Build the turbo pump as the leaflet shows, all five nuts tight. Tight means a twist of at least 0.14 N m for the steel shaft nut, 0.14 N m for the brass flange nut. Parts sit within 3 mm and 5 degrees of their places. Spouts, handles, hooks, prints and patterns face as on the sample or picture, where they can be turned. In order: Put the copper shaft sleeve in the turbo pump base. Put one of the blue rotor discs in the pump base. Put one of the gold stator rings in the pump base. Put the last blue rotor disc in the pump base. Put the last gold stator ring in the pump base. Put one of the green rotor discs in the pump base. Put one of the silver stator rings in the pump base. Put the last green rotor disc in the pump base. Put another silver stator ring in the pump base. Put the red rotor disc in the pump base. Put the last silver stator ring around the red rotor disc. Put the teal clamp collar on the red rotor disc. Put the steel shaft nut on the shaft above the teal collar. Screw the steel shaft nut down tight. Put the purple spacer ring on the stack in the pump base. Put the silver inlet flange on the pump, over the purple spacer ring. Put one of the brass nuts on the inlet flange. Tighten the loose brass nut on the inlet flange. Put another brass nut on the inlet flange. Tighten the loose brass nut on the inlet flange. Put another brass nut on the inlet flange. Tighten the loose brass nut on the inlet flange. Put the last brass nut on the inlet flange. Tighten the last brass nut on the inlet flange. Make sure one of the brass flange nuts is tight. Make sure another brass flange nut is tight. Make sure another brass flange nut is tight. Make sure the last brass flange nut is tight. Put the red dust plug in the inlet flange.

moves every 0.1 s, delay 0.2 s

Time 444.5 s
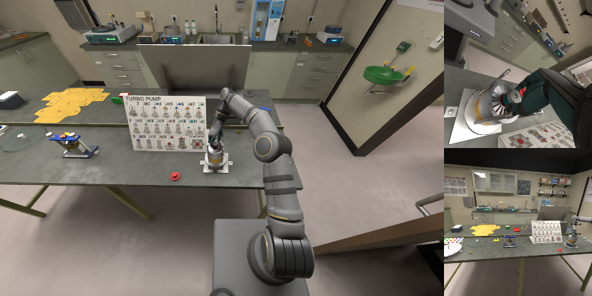C550 R494629370497600496441495420020t512517604i513562605m506537562e539581322 E500550

Rt500501500
R501500499500501500500t500505500i500496500
R501500499500502500500
R501499500500505500500i500496500
R501499500500509500500t501503499
R501499500500520500500t501508498i501493498m500500498
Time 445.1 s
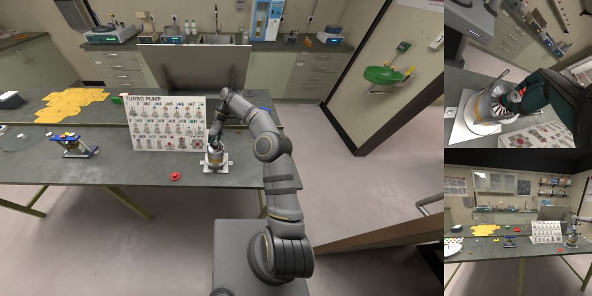C550 R494629370497600496440495420015t512520605i513559605m506537562e539580322 E500550

R501499499500533500500t501512497i501489497m500500497
R501499499500549501500
R501498499500561501500t502513497m500500497
R501498499500569501500i502490498
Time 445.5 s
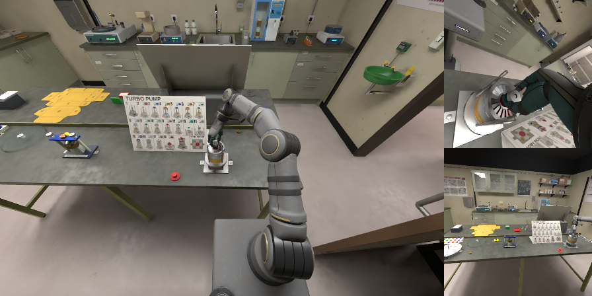C550 R494629370496600497426495433012t512522604i513556604m506537560e544575319 E500550

R501499499500571500500t502515496i502489497m500500497
R500499499500572500500t502514496
R501500499500570500500t503511497i501492498m500500497
R501500499500563500500t503509498i500494499
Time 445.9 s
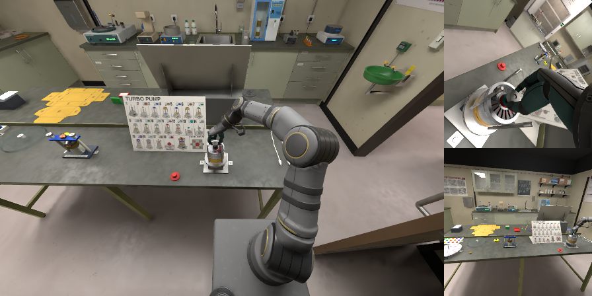C550 R494628370495600500400495499011t512522604i513555605m506537557e551559304 E500550

R501500499500554499500t503507499i500496499m500500498
R500500499500547499500t502505499i500496499m500501498
R500499500501542499500t502503499i501497499m500501499
R499499500501538500500t502502499m500500501
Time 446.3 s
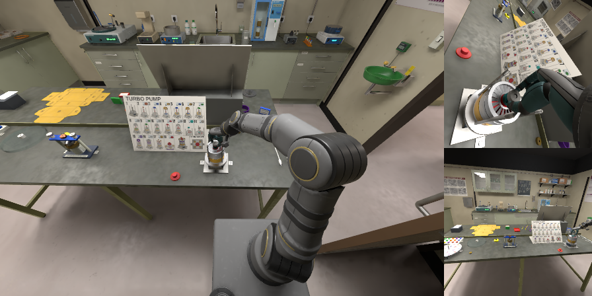C550 R495629370497600503426496567011t512523604i513557605m506537554e544549288 E500550

R499499500501536500500t502504499i501494499
R499499500501536500500t501508498i501490497e477500490
R499500500500542499500t502512497i502486496
R500499501500550499500m500500499e467506498
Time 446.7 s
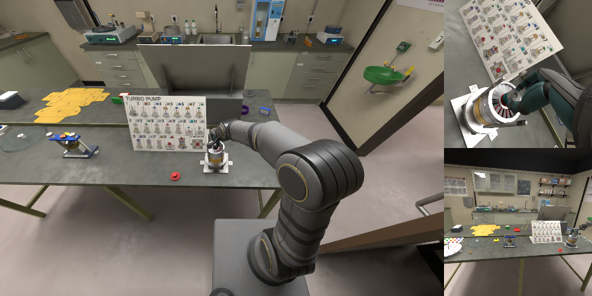C550 R494629369498600504464496593012t513523604i513558605m506537554e536547281 E500550

R500499502501559498500
R500498502502565497500t502511497i501486496
R500498502501569497500m500501499
R500498502501571498500t502512497
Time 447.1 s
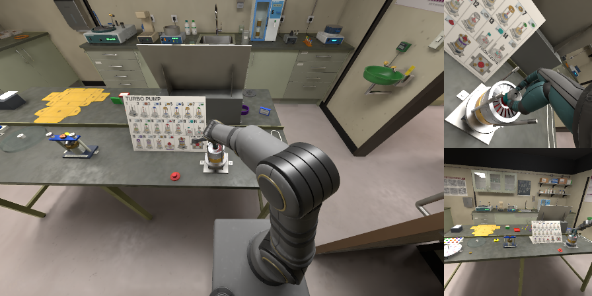C550 R494629369499600503516497599010t513524604i514557605m506537554e527548280 E500550

R500499501500572498500
R500499501500572498500i501489497
R500499500500568499500t502511497i501491498
R500499500500560499500t502510498i501493499
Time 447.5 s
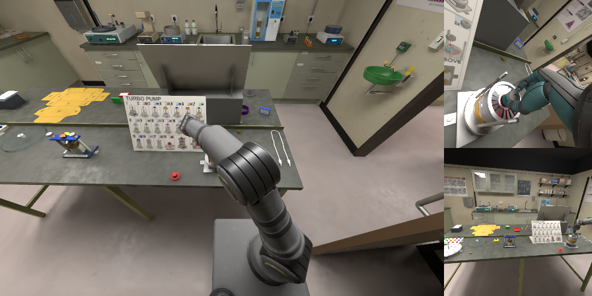C550 R494628370503600503582496558012t513522604i513556605m506538553e512557288 E500550

R501499500500546499500t502508498i501494499
R501499500499527499500t502505499i501496499
Rt501503499i500497499m500499501
Rt501502499i500498499m500499502
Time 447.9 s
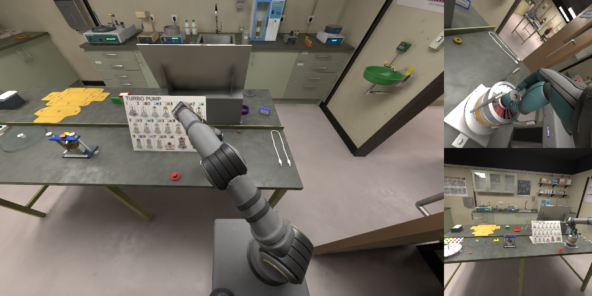C550 R494628370505600500599495490012t513523604i513557605m506538553e503573301 E500550

Rt501502500i500499500m500499503
Rt501505499i501496499
R501499500500500500500t501510498i501491498
Rt502513497i502488497m500500499
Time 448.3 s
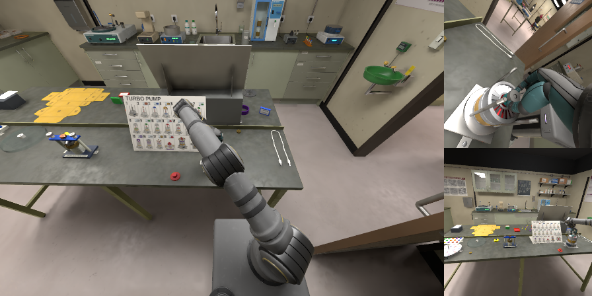C550 R494628370505600498598495480013t513522604i513557605m506537555e503576304 E500550

Rt501507499i501494499m500500499
R501499500500499500500t500499500i500501500m500500499
R501499500500497500500t500498500i500502500m500500501
R501500500500495500500t500498500i500502500
R501500500500487500500t500498500i500502500
R501500500500475500500t500497500i500503500
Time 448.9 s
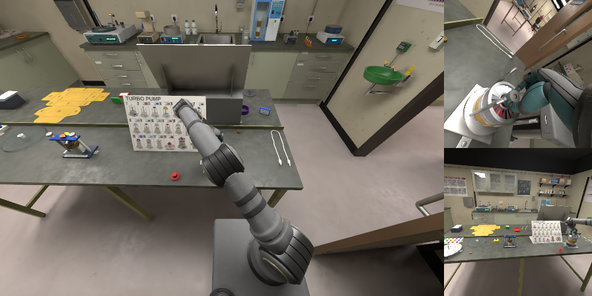C550 R494628370505600499598495482014t513521604i513558605m506537555e503576304 E500550

R501499499500460500500t500497500m500500501
R501499499500445500500m500500504
R501499499500435500500t500498500m500500505
R501500499500430500500
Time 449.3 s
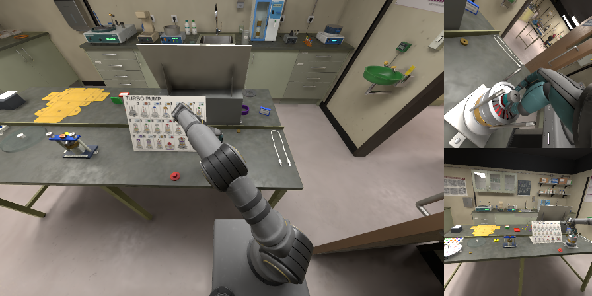C550 R494628370505600500599495512018t513518604i513561605m506537557e504570299 E500550

R501500499500429500500m499500503
R501501499500429501500
R501500499500431501500
R501500499499437501500
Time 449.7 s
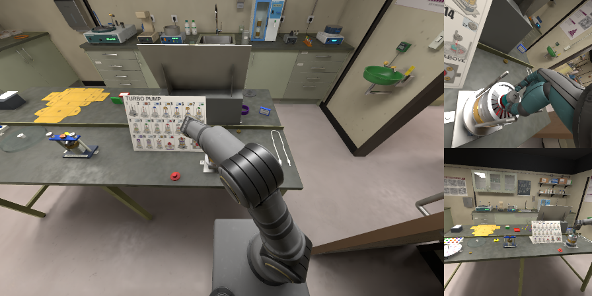C550 R494628370504600504562494578019t513517604i513561605m505537562e514554285 E500550

R501500499500443501500
R501500500500451501500
R502500501501457501500e526497505
R502499502501461500500
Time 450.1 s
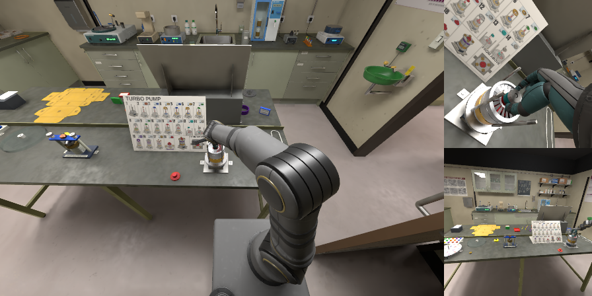C550 R494629369500600504495496600020t513517604i513562605m505537562e528547279 E500550

R502499502501463500500
R501499502500460500500
R500499502500455501500e526507525
R500498502500449501500
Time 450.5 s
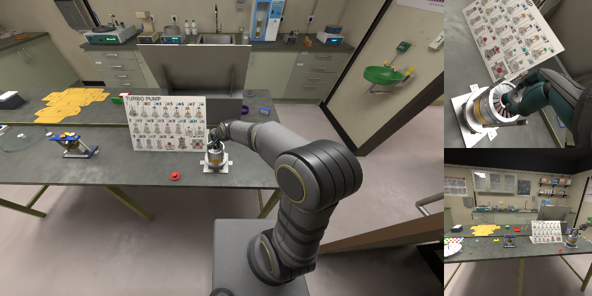C550 R494629369499600504452496588020t513517604i513562605m505537562e536547281 E500550

R500498502500442502500
R500498502500436502500
R501499501500431502500
R502500501500429501500
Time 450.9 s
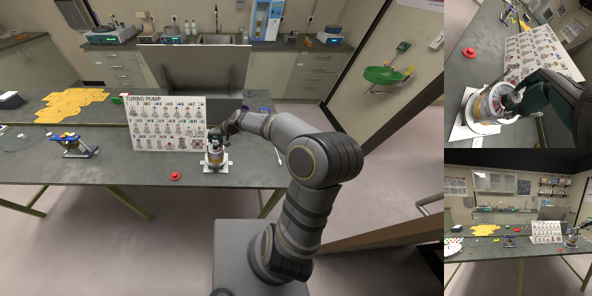C550 R494629370497600503412496547020t513517604i513562605m505537562e544550290 E500550

R502501501500428500500
R502501501500429500500
R502501501499436499500
R502501500499446499500
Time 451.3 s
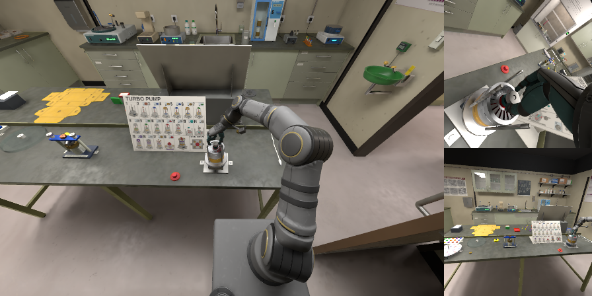C550 R494628370495600500405495468020t513517604i513562605m505537562e549562308 E500550

R501501499499464499500
hold
R501499499500493500500
hold
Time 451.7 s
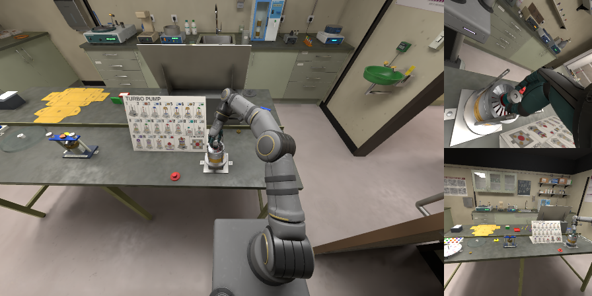C550 R494629370496600496438495422020t513517604i513562605m505537562e540579321 E500550

hold
hold
R500499500500501500500t500505500i499496500
R500499500500502500500
R500499500500505500500t500502500i500498500
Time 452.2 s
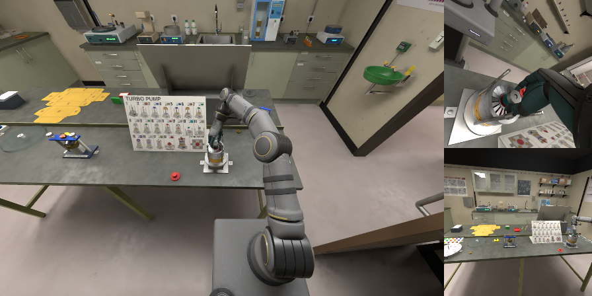C550 R494629370497600496441495419020t513517604i513562605m505537562e539580322 E500550

R501499500500509500500t500504499i500496499
R501499500500520500500t500509498i501492498m500500498
R501499500500534500500t501515496i502487496m500500497
R501499499500550500500i502488497
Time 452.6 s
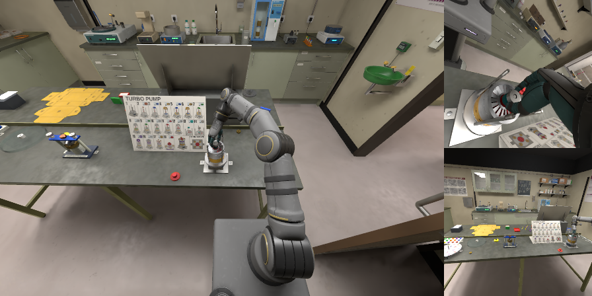C550 R494629370496600496436495424014t513520604i513558605m505537562e540579322 E500550

R501499499500561500500t502514497i501488497m500500497
R501499499500568500500
R501499499500571500500t503514496m500500497
R501499499500572500500
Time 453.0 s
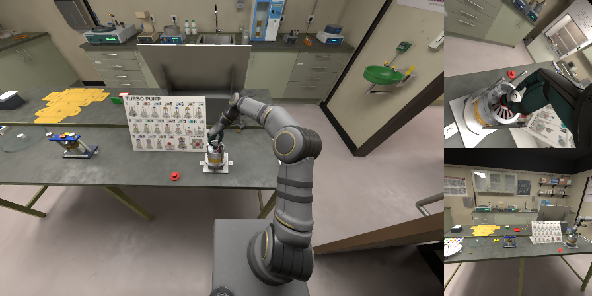C550 R494629370495600499405495469012t512522604i513555605m505537558e548567313 E500550

R501499499501570500500t503512497i501492498m500500497
R501499499501563500500t503510498i501494499
R501500499501554500500t503508499i501494499m500500498
R501500499500547500500t503505499i501496499m500501498
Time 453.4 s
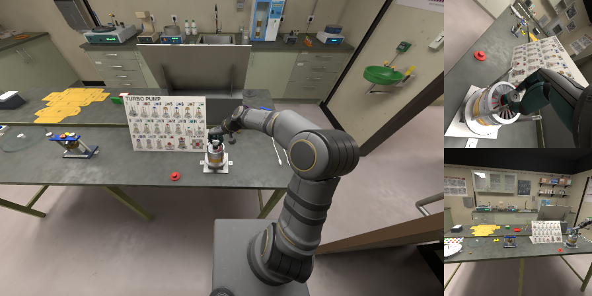C550 R494629370496600502412496547012t512522604i513556605m505537555e547552295 E500550

R500500500500542500500t502503499i500497499m500501499
R499499500500538500500t501501499i500497499m500500501
R499499500501536500500t501503500i501494499m500500502
R499499500501536499500t501508499i501490498e477500489
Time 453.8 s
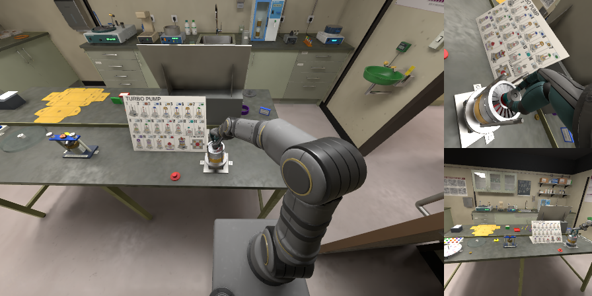C550 R495629370498600504450496586013t513523604i513558605m505538553e539547283 E500550

R500499500500541499500t502512497i502486496
R500499501500547499500m500500499
R501499502501555499500t502509498i502487497m500500498
R501499502501562498500t501507498i501489497
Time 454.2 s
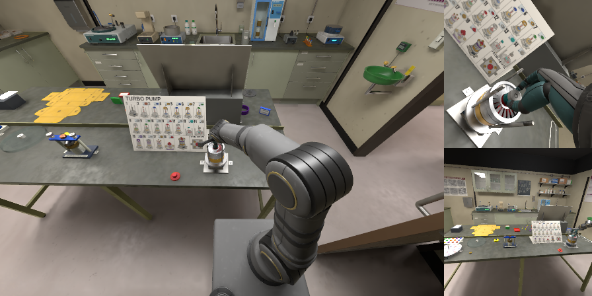C550 R494629369499600504490496599010t513524604i513558605m505537555e532547279 E500550

R500498502501568498500i501490498e452522520
R500498501501571498500t500506498i500492498
R500498501501572498500i500494499
R500499500500571499500t501506499i500496499
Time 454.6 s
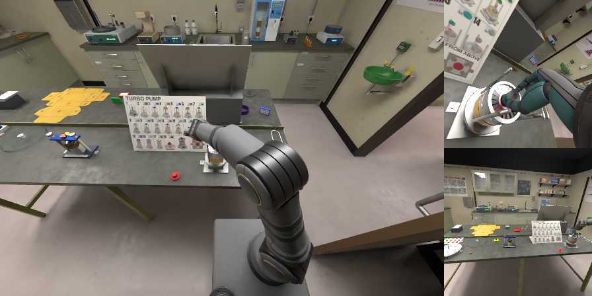C550 R494629370502600503557496582012t513522604i513556605m505537553e522550283 E500550

R501499500500569499500t501505499i500497499m500500501
R501499499499561500500t501504499i500497499m500500502
R501499499499550500500t501503500i500498500m500500503
R501499499499531500500t502504499i501496499m500499503
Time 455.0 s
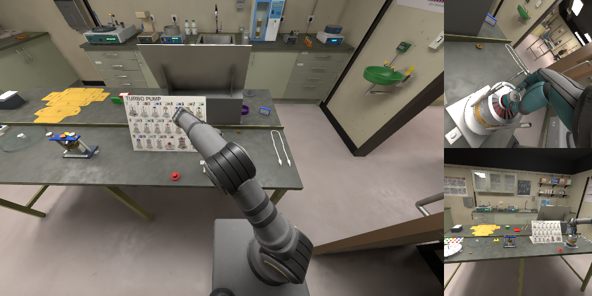C550 R494628370505600501599495515013t512522604i513557605m505537554e507564295 E500550

Rt502506499i501494499
Rt501505499i500495499m501500500
Ri500495499m500501500
Ri500496499
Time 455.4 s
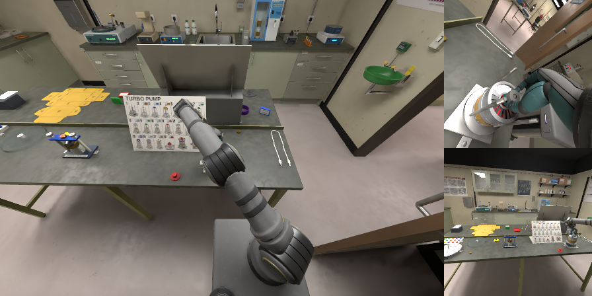C550 R494629369505600498598495480012t513522604i513557605m505536556e504576304 E500550

R501499500t500503499i500497499
Rm500500501
Rt500502500i500498500
R501499500500499500500t500501500i500499500m500499500
R501499500500497500500t500499500i500501500m500500499
R501499500500495500500t500499500i500501500
R501499500500489500500t500498500i500502500
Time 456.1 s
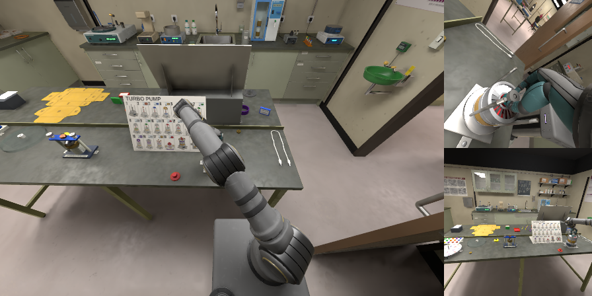C550 R494628370505600498598495480013t513521604i512557605m505537557e504576305 E500550

R501500500500478500500t500497500i500503500
R501500500500463500500t500497500
R501499499500448500500t500497500m500500503
R502499499500437500500i500501500m500500505
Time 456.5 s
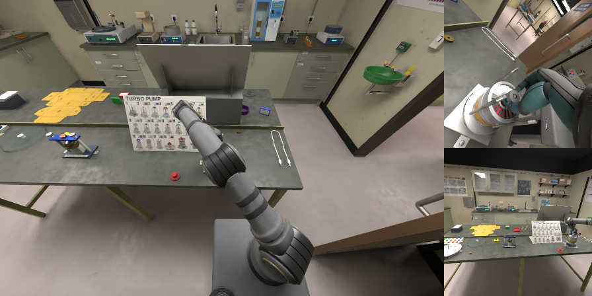C550 R494628370505600499599495491016t513520604i512560605m505537556e504573302 E500550

R502499499500431500500
R501500499500429501500m500500502
R500500499500428501500m500500502
R500501499500430501500
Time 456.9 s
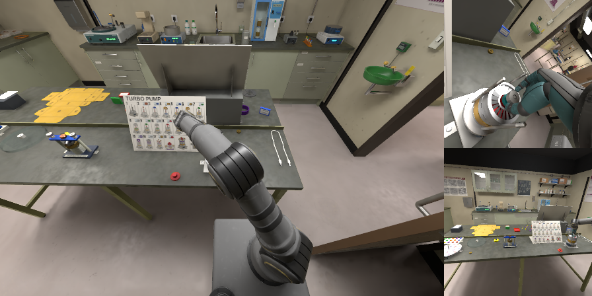C550 R495628370505600502585495553019t513517604i512562605m505537560e511558289 E500550

R501501499500436501500
R501501499500443501500m500500501
R501500500500450501500
R501499501501456501500e527497503
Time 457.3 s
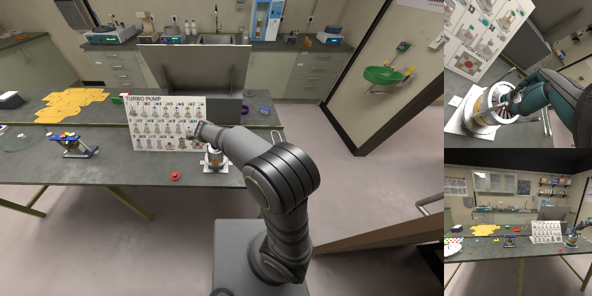C550 R494629370502600504521496598020t513517604i512562605m505537562e525548281 E500550

R502499502501460500500
R503499502501463500500
R502499502500462500500
R501499501500457501500
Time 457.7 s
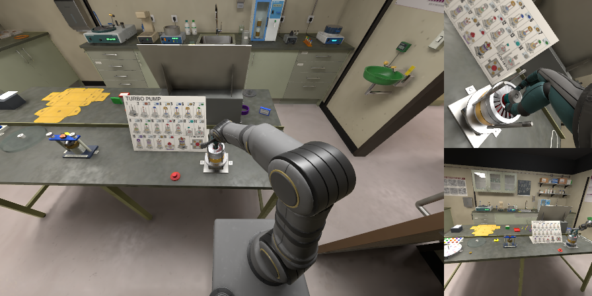C550 R494629369499600504468496595020t513517604i512562605m505537562e535547280 E500550

R500498502500452501500
R500498502500445502500
R500498502500438502500
R500499501500432502500
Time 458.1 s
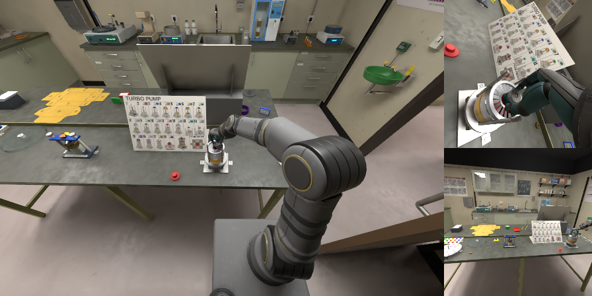C550 R494629369498600504429496571020t513517604i512562605m505537562e542548286 E500550

R501500501500429501500
R502501501500428500500
R502501501500428500500
R502501501499434500500
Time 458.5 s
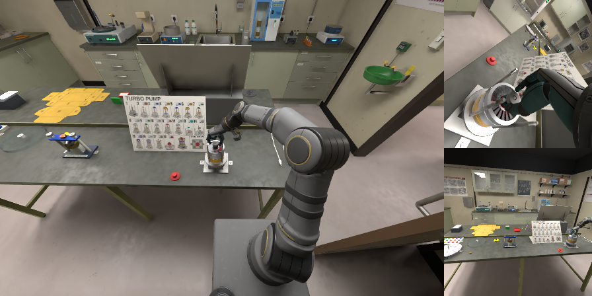C550 R494628370495600501400495505020t513517604i512562605m505537562e548557302 E500550

R502501500499442500500
R501501499499458499500
R501500499500476499500
hold
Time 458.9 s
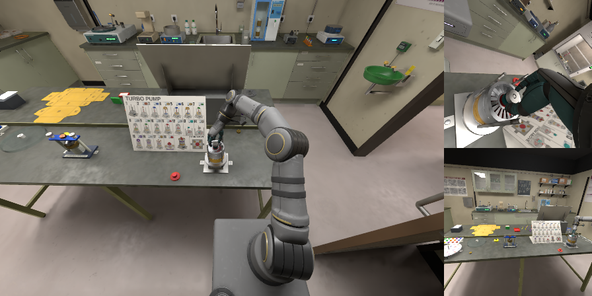C550 R494628370495600497425494434020t513517604i512562605m505537562e543575319 E500550

hold
hold
Rt500501500
R500499500500501500500t500502500i500497500
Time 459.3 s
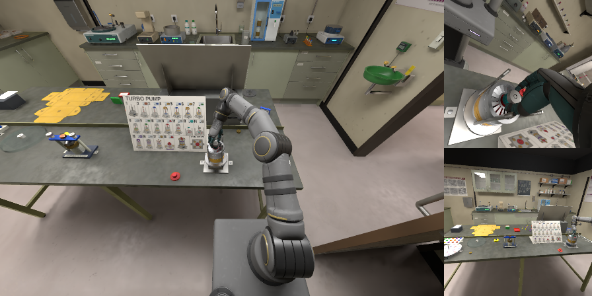C550 R494629370497600496441495420020t513517604i512562605m505537562e538580322 E500550

R501499500500502500500t500505499i501495499
R501499500500505500500t500502500i500498500
R501499500500509500500t500501500i500499500
R501499500500520500500t500506499i500494499m500500499
R500500500500533500500t501512497i502487497m500500497
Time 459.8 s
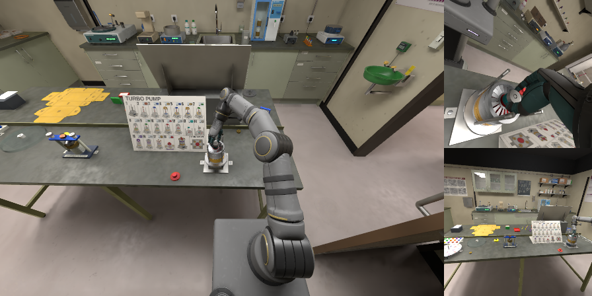C550 R494629370497600496438495422016t513520604i513559605m505537562e539580322 E500550

R501499499500549500500t501514496i502486496
R501499499500561500500t501514497m500500497
R501499499500569501500m500500497
R501499499500571500500t503514497
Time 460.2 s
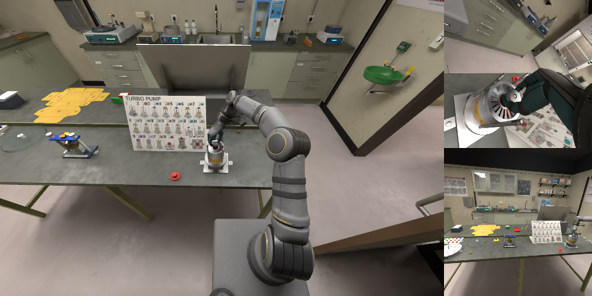C550 R494629370496600498413495451012t512522604i514555605m505537559e545571317 E500550

R501500499500572500500i501489497m500500497
R501500499500570500500
R501500499501563500500
R501500499501554500500t504512497i501490497m500500498
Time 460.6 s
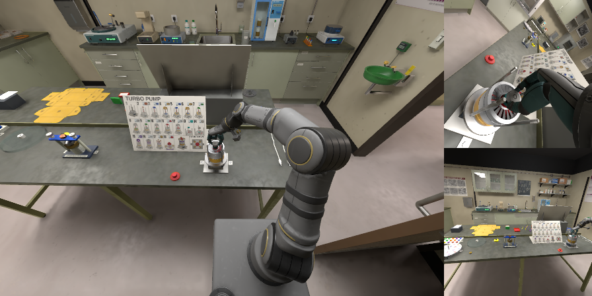C550 R494629370496600501404496529012t511522604i514555605m505537556e548555299 E500550

R501500499501547499500t504509498i501492498
R500500499500542500500t503507498i500493498m500501498
R499500499500538500500i501491498
R499500500500536500500t501509498i501488497
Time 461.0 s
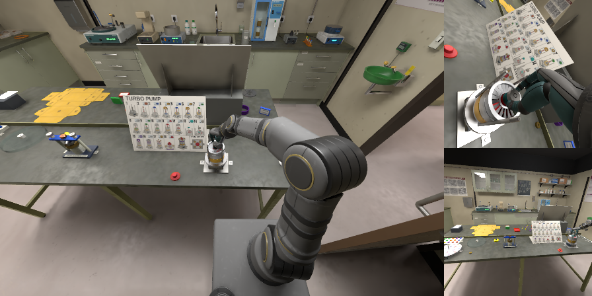C550 R495629370498600504440496580011t513523604i513557605m505537554e541548285 E500550

R499500500500535500500t502511497i502486496e477499490
R499500500500540499500
R499499501501547498500t502512497i502485496
R500499501501555498500
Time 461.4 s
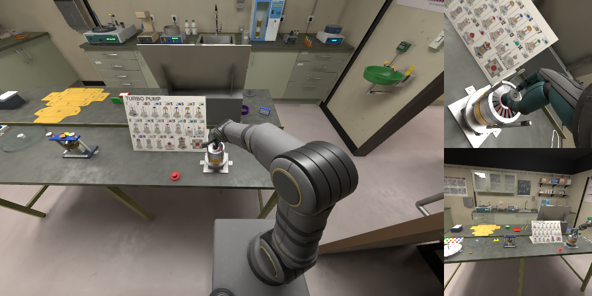C550 R494629369498600504478496598011t513524604i513557605m505538553e534547280 E500550

R500499502502562497500
R500499502501567497500t502511497i502487497
R500499501501571498500t502510497i502489497
R500499501500572498500t502508498i501492498
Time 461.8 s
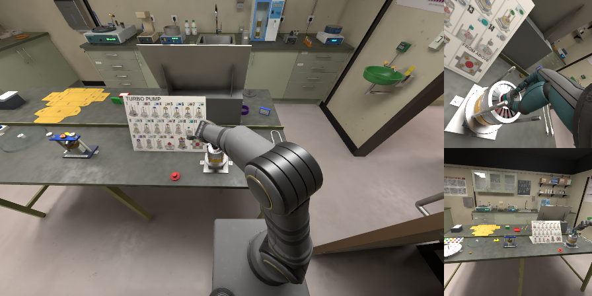C550 R494629370501600504539496592011t513523604i513556605m505538553e525549281 E500550

R500499501500572499500t502507499i500495499
R500499501500569499500t502506499
R500499500500562499500t502506499i500496499
R500500500499550499500t502504499i501497499m500500501
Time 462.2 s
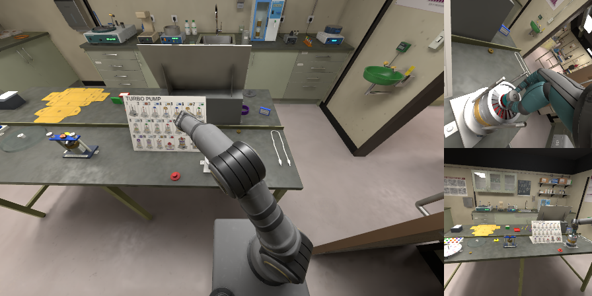C550 R495629370504600501594496534013t513521604i513556605m505538553e510560291 E500550

R500500500499531499500t502503500i501498500m500499502
Rm500499503
Rt501505499i500495499
Rt501504499i500495499
